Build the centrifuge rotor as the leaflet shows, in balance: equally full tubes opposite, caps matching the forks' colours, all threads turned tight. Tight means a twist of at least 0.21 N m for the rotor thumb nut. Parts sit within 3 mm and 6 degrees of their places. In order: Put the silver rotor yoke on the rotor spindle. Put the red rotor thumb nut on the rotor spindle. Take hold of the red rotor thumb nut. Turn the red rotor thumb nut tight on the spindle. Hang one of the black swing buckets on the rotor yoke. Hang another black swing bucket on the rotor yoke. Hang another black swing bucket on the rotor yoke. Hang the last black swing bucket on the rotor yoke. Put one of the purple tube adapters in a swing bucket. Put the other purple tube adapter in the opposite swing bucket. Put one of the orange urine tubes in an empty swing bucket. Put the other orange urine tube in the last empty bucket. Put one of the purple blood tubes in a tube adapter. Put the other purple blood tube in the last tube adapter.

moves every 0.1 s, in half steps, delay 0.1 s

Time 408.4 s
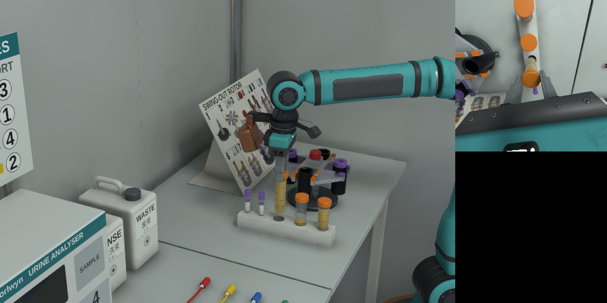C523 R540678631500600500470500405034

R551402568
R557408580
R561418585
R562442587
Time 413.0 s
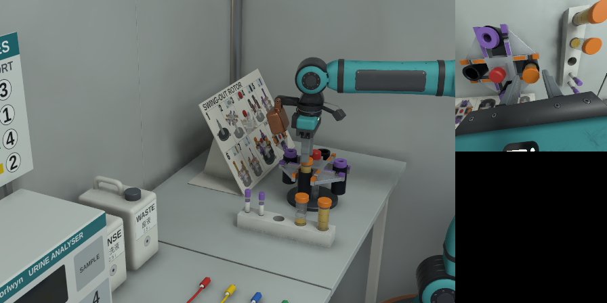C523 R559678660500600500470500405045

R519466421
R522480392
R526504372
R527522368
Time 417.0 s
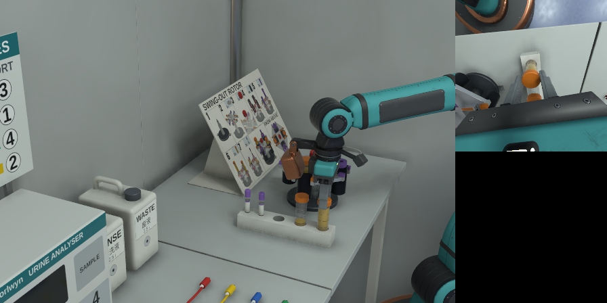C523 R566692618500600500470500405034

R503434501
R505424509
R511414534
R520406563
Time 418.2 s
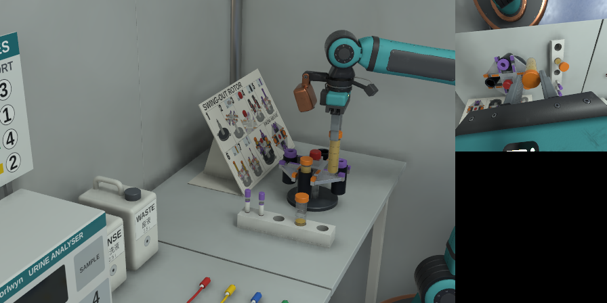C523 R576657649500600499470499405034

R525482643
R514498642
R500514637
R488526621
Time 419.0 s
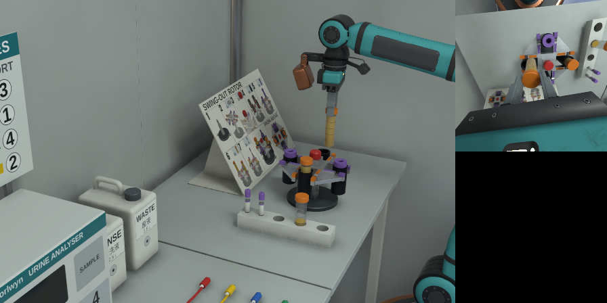C523 R578657689500600499470499405034

R493508519
hold
hold
hold
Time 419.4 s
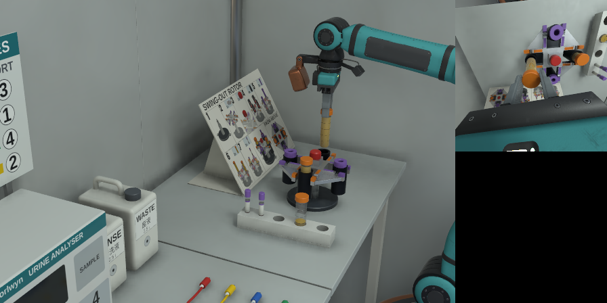C523 R576660693500600500470500405034

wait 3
R502502499
R502506499
R502512499
R501516497
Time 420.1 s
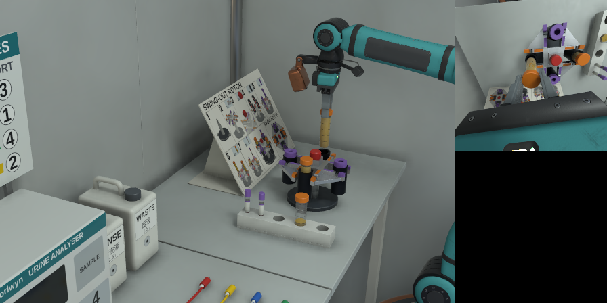C523 R576660694500600500470500405034

R501520497
R501522497
R502530499
R502538499
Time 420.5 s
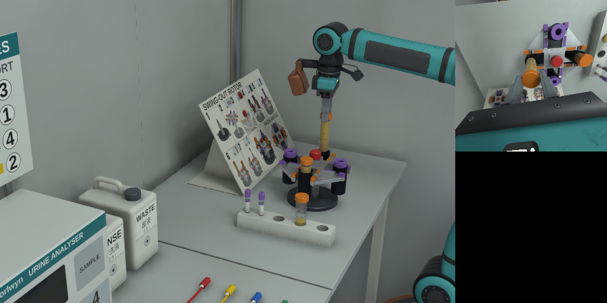C523 R575663693500600500470500405034

R502550499
R502558499
R502564499
R502564499
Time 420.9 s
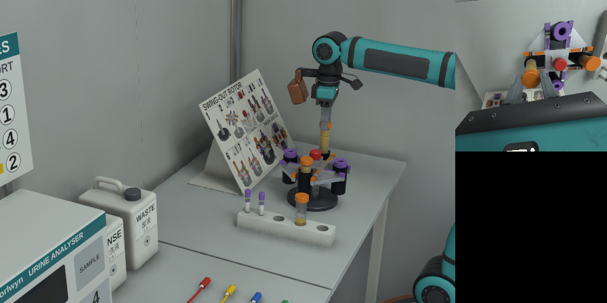C523 R575671694500600500470500405034

R502556499
R501546497
R501532497
R501520497
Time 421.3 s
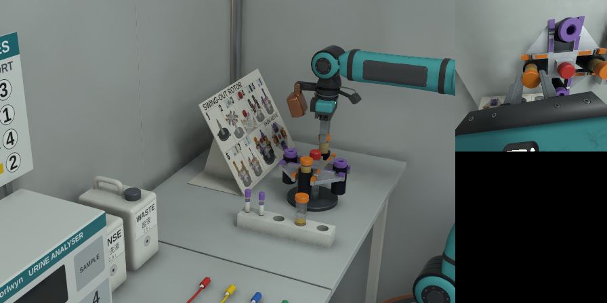C523 R575681694500600500470500405034

R502510499
hold
hold
hold
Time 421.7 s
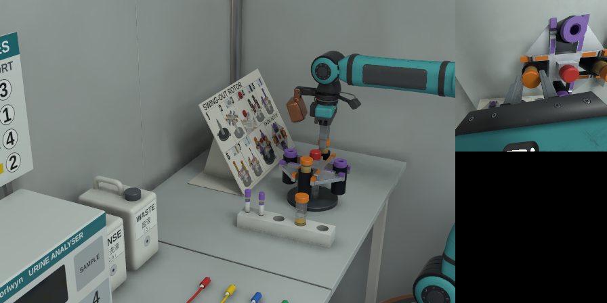C523 R575684693500600500470500405034

R502498499500500500511
hold
hold
hold
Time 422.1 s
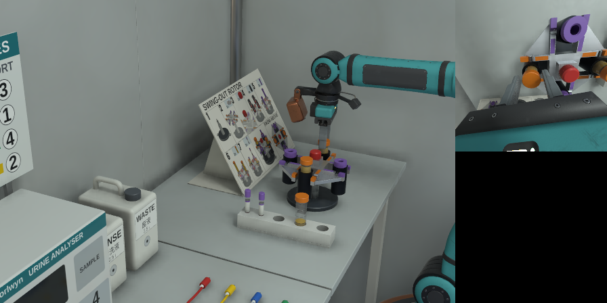C523 R575684694500600500470500405045

R502494499
R502484499
R501474497
R499462496
R487460485
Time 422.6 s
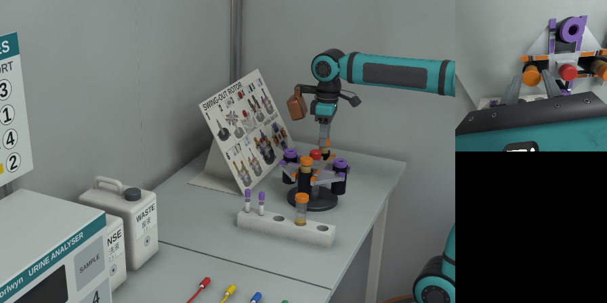C523 R576682694500600500470500405045

R465466469
R441476446500500500491
R418484428
R405490413
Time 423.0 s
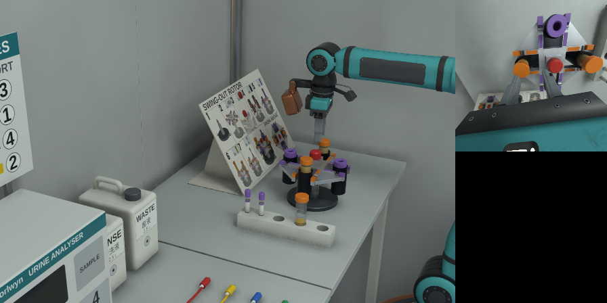C523 R571677690500600500470500405045

R399494406
R396498403
R395504401
R397510401
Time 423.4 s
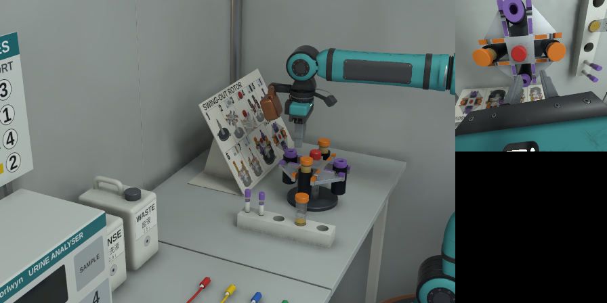C523 R553676674501600501470501405036

R399518400
R403530401
R408544401
R415552405
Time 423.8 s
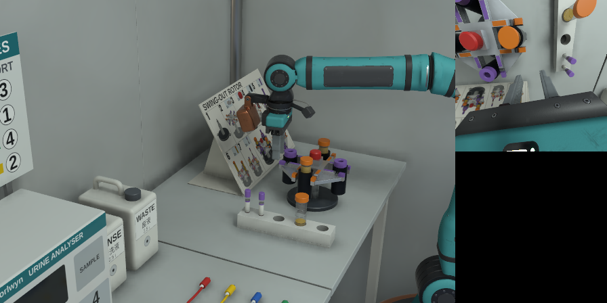C523 R537679659501600501470501405036

R421550412
R429540422
R437526434
R450516449
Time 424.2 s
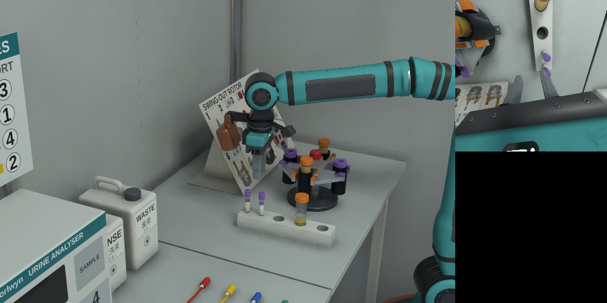C523 R524687645501600501470501405036

R466506465
R481502479
hold
hold
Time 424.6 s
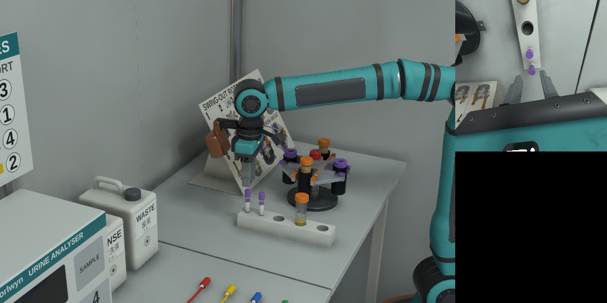C523 R518688639500600500470500405036

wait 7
R503496501
hold
hold
R503506503
R505518503
R504532501
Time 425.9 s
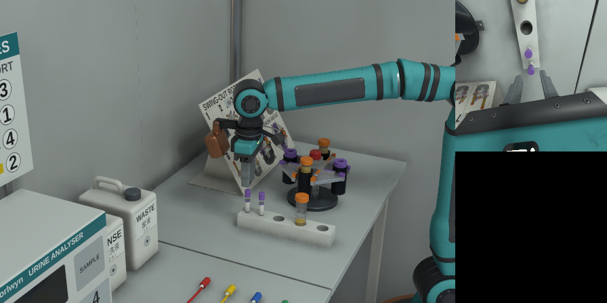C523 R518688639500600500470500405036

R503540501
R502540499
R503534501501500502495
R503524501
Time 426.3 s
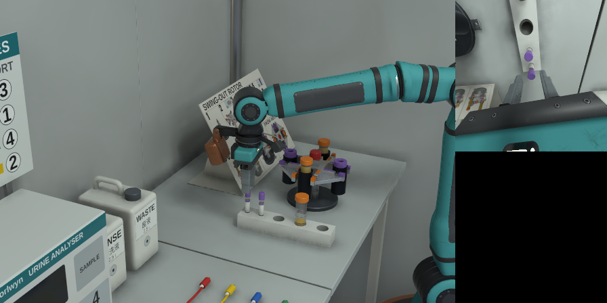C523 R518694639500600500470500405036

R503514501
hold
hold
hold
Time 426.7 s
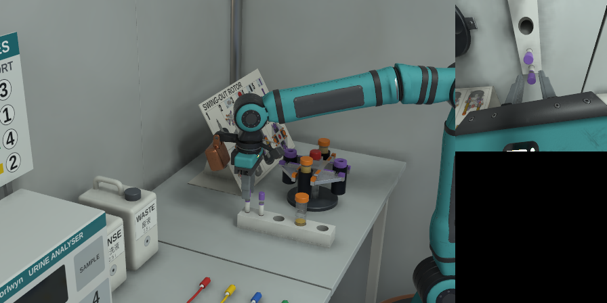C523 R518698639500600500470500405031

R504498499500500500478
hold
hold
R503498501
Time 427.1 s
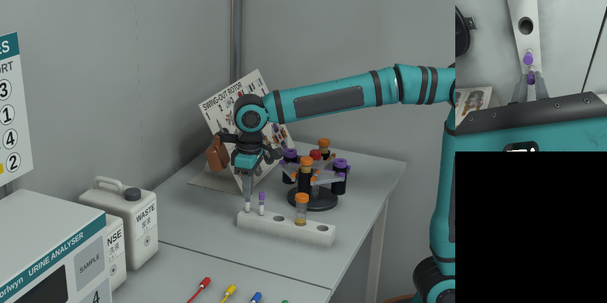C523 R518698639500600500470500405015

hold
R503498501500500500494
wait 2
R503488501
R503476501
R503458501
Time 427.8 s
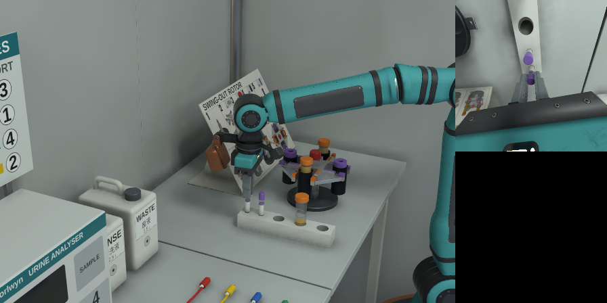C523 R518698639500600500470500405015

R503444501
R505430503
R509420508
R524414528
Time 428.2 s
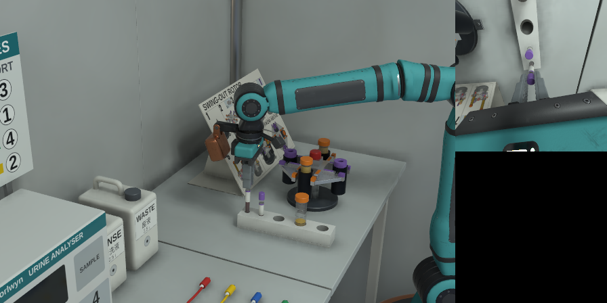C523 R518691639500600500470500405015

R540410552
R556410577
R567412590
R572416599
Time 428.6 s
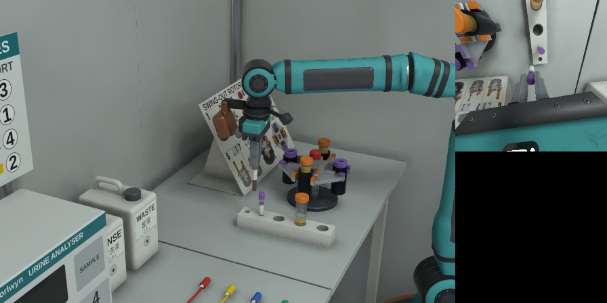C523 R524675648499600500470500405015

R575420604
R577428608
R577436610
R577454608
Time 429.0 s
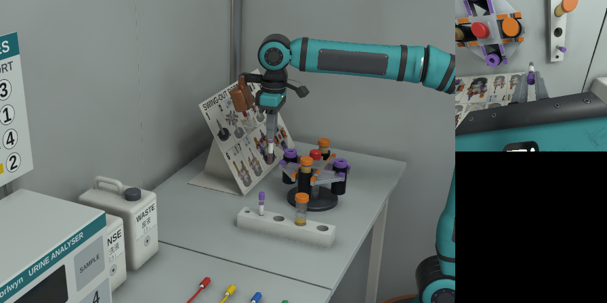C523 R536663664499600500470499405015

R573472603
R563492587
R552506571
R537512551
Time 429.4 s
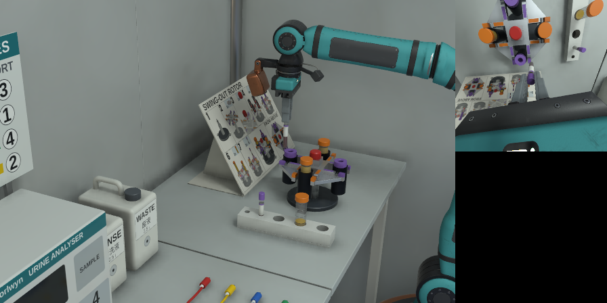C523 R546659680499600500470499405015

R526510534
R514506517
hold
hold
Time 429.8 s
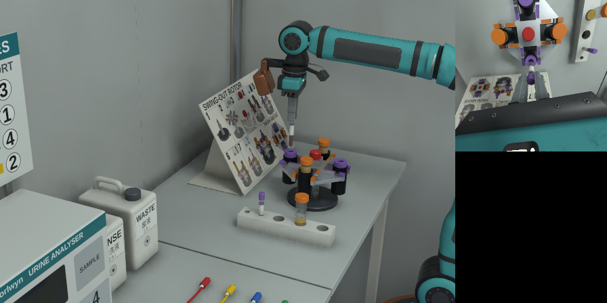C523 R550661685500600500470500405015

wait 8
R501502497
R501506497
R501512497
R502514499
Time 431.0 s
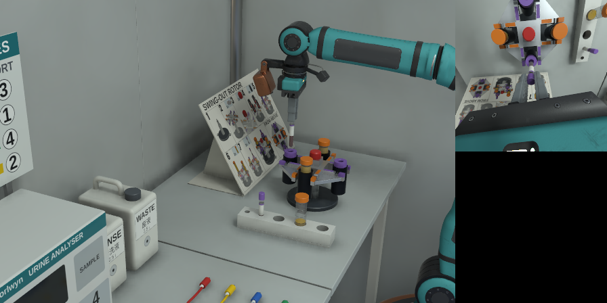C523 R550661685500600500470500405015

R502518499
R502520499
R502526499
R502534499
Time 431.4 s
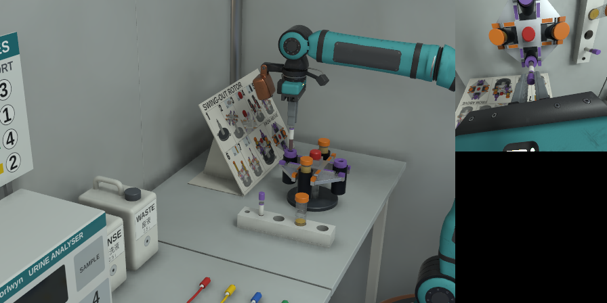C523 R550664685500600500470500405015

R502544499
R502552499
R502556499
R502552499
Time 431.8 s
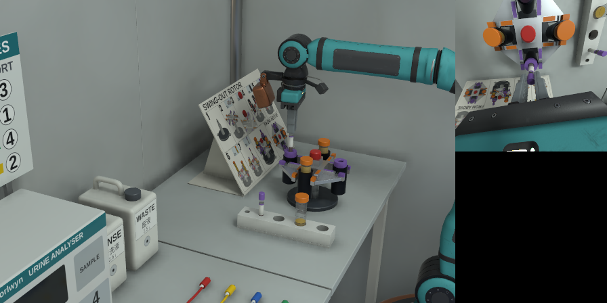C523 R550671685500600500470500405015

R502542499
R502532499
R502522499
R502514499
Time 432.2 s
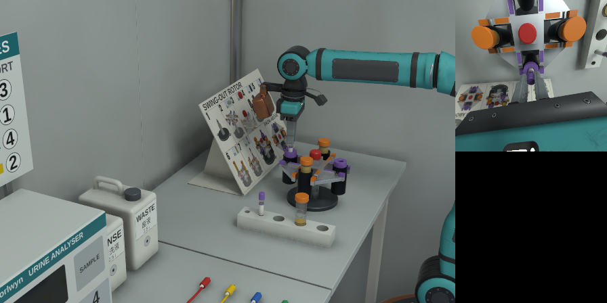C523 R550678685500600500470500405015

hold
hold
hold
R502498499500500500511
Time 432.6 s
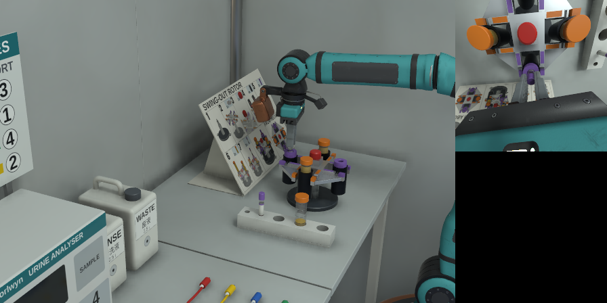C523 R550681685500600500470500405015

hold
hold
hold
hold
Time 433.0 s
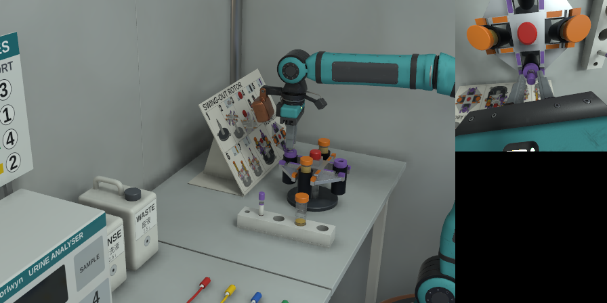C523 R550681685500600500470500405026

R502490499
R502480499
R502466499
R501456496
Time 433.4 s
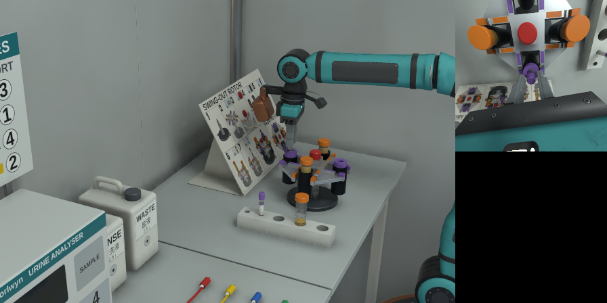C523 R550680685500600500470500405026

R498450486
R490452470500500500510
R478462444
R466474421
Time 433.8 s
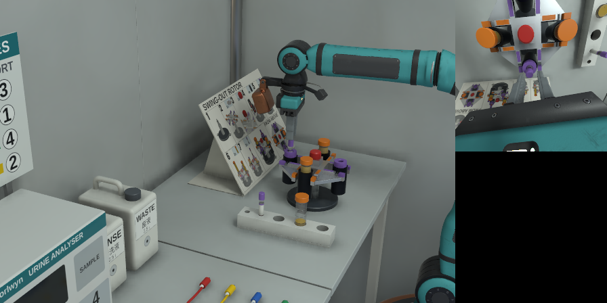C523 R550673683500600500470500405031

R456496401
R451514392
R449532388
R450544390
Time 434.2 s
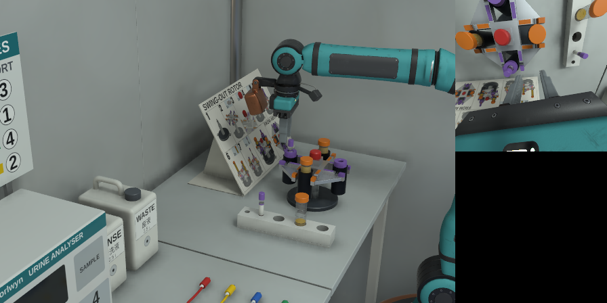C523 R543671670500600501470501405036

R453554391
R453558393
R456558401
R460552408
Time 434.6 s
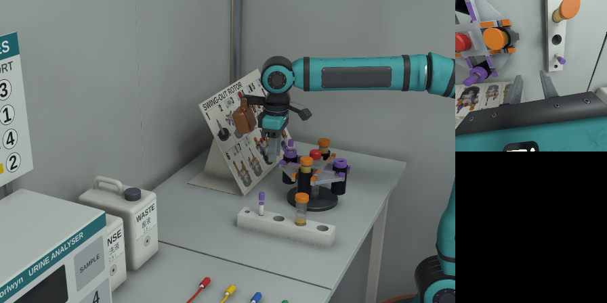C523 R535679653500600501470501405036

R467542422
R475532435
R483522453
R490512468
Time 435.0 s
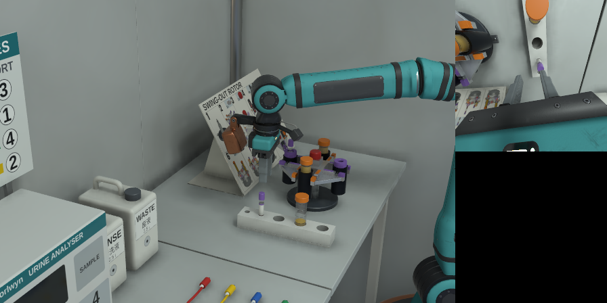C523 R529686639500600501470501405036

R496506482
hold
hold
hold
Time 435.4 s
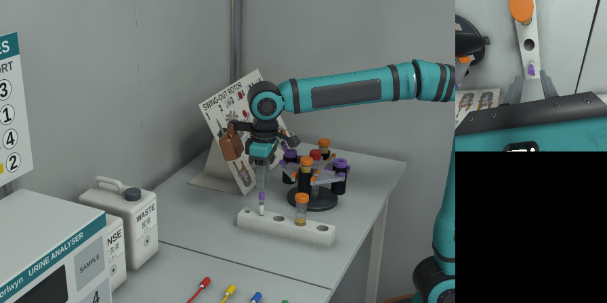C523 R527688635500600501470501405036

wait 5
R503496501
hold
hold
R503508501
R503518501
R503532501
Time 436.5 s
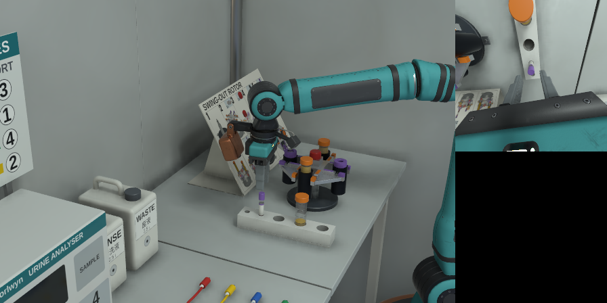C523 R527689635500600500470500405036

R503540501
R503540501
R503534501498500501495
R503524501
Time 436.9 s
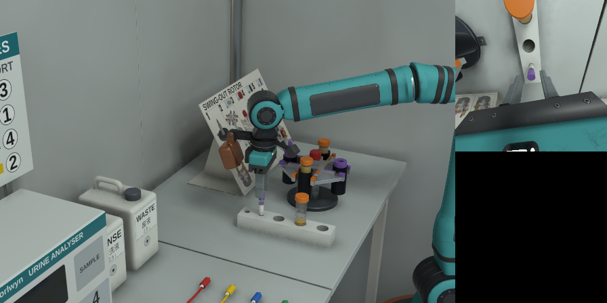C523 R527695635500600500470500405036

R503514501
R502508499
hold
hold
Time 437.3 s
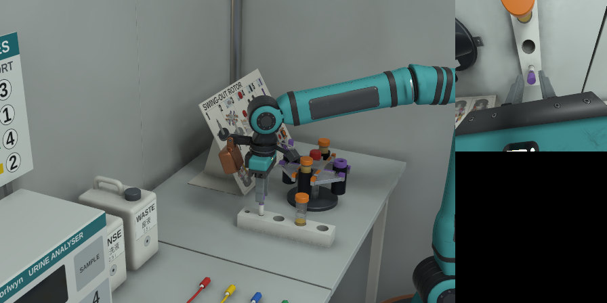C523 R527698635500600499470499405031

R503498501500500500478
hold
hold
hold
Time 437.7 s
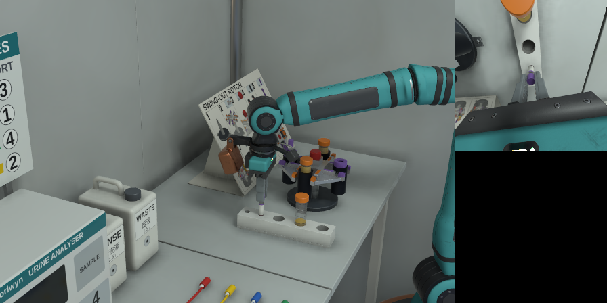C523 R527698635500600500470500405015

hold
R502496499500500500494
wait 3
R504488501
R504478501
R503460501
R503448501
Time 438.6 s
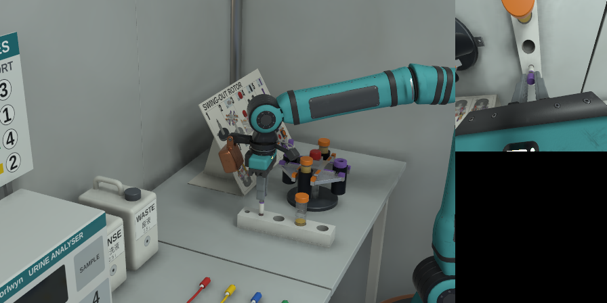C523 R528696635500600500470500405015

R504436501
R514430504
R540424512
R568422522
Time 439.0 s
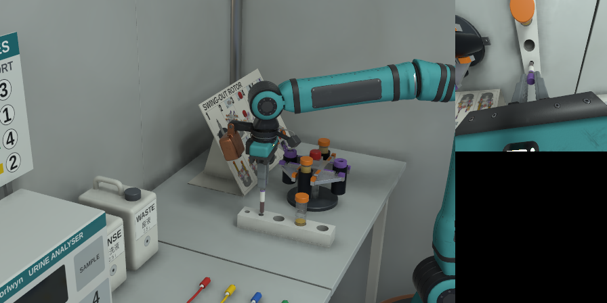C523 R528687635500600500470500405015

R596420532
R613422537
R618426542
R622430545
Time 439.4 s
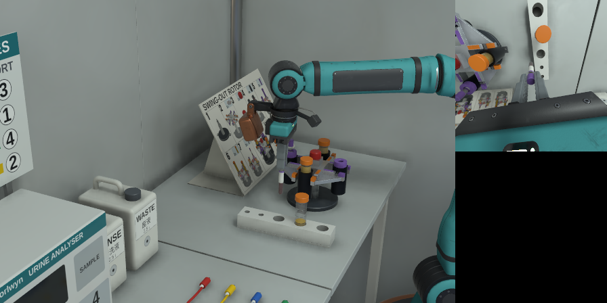C523 R542675640500600499470499405015

R623432549
R622434553
R619438563
R615446570
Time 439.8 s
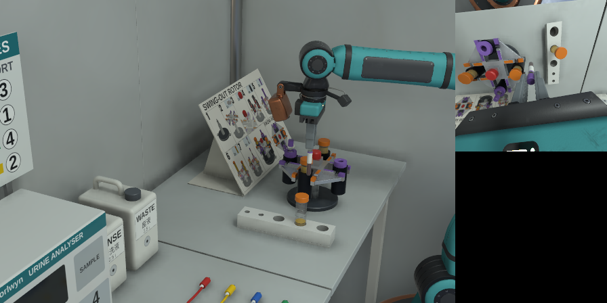C523 R561664648499600499470499405015

R603464578
R591482580
R572500576
R556510564
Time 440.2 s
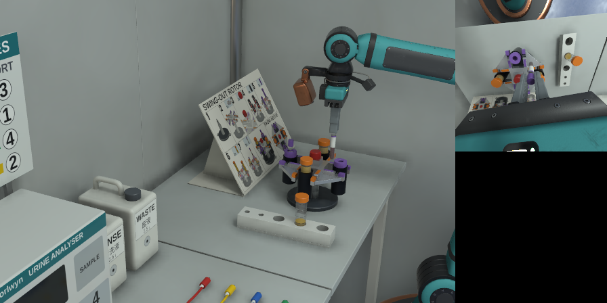C523 R576659659499600499470499405015

R539514549
R525512532
R512506519
hold
